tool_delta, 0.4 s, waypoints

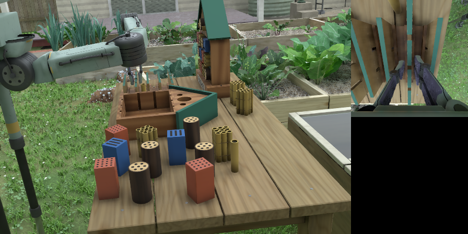R -201 430 1546, 0 100 0, -100 0 -9, 24. Base. Camera 505, -3 37 93, 100 7 0

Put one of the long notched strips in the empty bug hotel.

R500500504500500500500
